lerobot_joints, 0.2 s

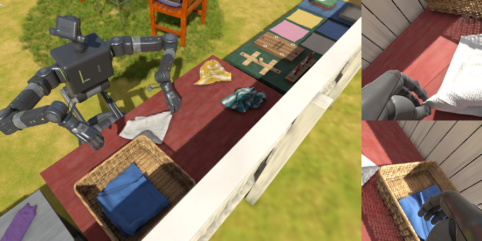R joints 108 56 -74 97 90 -76 12, 556 -235 1002, 0 0 -100, 85 52 0, 47, tips 15 16 124, 21 78 126, 4 78 125, -13 78 122, -27 80 109. L joints 99 60 -92 113 59 -64 55, 542 245 832, 0 0 -100, -100 9 0, 0, tips 18 -42 125, 24 -59 126, 2 -52 127, -13 -47 122, -27 -50 109. Torso joints 176. Base. Camera 1265 -360 1951, -45 42 -79, 67 74 2
{"right_j1.pos": 108.4, "right_j2.pos": 55.5, "right_j3.pos": -73.7, "right_j4.pos": 97.3, "right_j5.pos": 90.3, "right_j6.pos": -75.9, "right_j7.pos": 12.1, "right_grip.pos": 49, "right_thumb_x.pos": 14.8, "right_thumb_y.pos": 15.8, "right_thumb_z.pos": 124.1, "right_index_x.pos": 21.1, "right_index_y.pos": 77.8, "right_index_z.pos": 125.6, "right_middle_x.pos": 4.2, "right_middle_y.pos": 78.0, "right_middle_z.pos": 124.9, "right_ring_x.pos": -12.5, "right_ring_y.pos": 77.8, "right_ring_z.pos": 121.9, "right_little_x.pos": -27.4, "right_little_y.pos": 80.1, "right_little_z.pos": 109.4, "left_j1.pos": 98.7, "left_j2.pos": 60.5, "left_j3.pos": -91.6, "left_j4.pos": 113.2, "left_j5.pos": 58.7, "left_j6.pos": -64.0, "left_j7.pos": 55.1, "left_grip.pos": 0, "left_thumb_x.pos": 17.5, "left_thumb_y.pos": -42.2, "left_thumb_z.pos": 124.8, "left_index_x.pos": 23.9, "left_index_y.pos": -58.9, "left_index_z.pos": 125.6, "left_middle_x.pos": 2.4, "left_middle_y.pos": -51.8, "left_middle_z.pos": 126.7, "left_ring_x.pos": -12.8, "left_ring_y.pos": -47.5, "left_ring_z.pos": 122.0, "left_little_x.pos": -27.1, "left_little_y.pos": -50.0, "left_little_z.pos": 109.5, "t1.pos": 175.7, "forward.pos": 0.0, "left.pos": 0.0, "turn_left.pos": 0.0}

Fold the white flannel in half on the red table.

{"right_j1.pos": 108.4, "right_j2.pos": 55.5, "right_j3.pos": -73.7, "right_j4.pos": 97.3, "right_j5.pos": 90.2, "right_j6.pos": -75.9, "right_j7.pos": 12.1, "right_grip.pos": 49, "right_thumb_x.pos": 14.8, "right_thumb_y.pos": 15.9, "right_thumb_z.pos": 124.1, "right_index_x.pos": 21.1, "right_index_y.pos": 77.5, "right_index_z.pos": 125.2, "right_middle_x.pos": 4.2, "right_middle_y.pos": 78.1, "right_middle_z.pos": 124.9, "right_ring_x.pos": -12.5, "right_ring_y.pos": 77.8, "right_ring_z.pos": 121.9, "right_little_x.pos": -27.1, "right_little_y.pos": 80.1, "right_little_z.pos": 109.3, "left_j1.pos": 97.7, "left_j2.pos": 64.6, "left_j3.pos": -91.3, "left_j4.pos": 110.3, "left_j5.pos": 61.8, "left_j6.pos": -59.7, "left_j7.pos": 46.9, "left_grip.pos": 0, "left_thumb_x.pos": 19.7, "left_thumb_y.pos": -78.9, "left_thumb_z.pos": 104.3, "left_index_x.pos": 20.1, "left_index_y.pos": -39.4, "left_index_z.pos": 116.6, "left_middle_x.pos": 4.6, "left_middle_y.pos": -38.5, "left_middle_z.pos": 119.0, "left_ring_x.pos": -12.8, "left_ring_y.pos": -47.9, "left_ring_z.pos": 121.9, "left_little_x.pos": -27.1, "left_little_y.pos": -50.0, "left_little_z.pos": 109.5, "t1.pos": 175.7, "forward.pos": 0.0, "left.pos": 0.0, "turn_left.pos": 0.0}
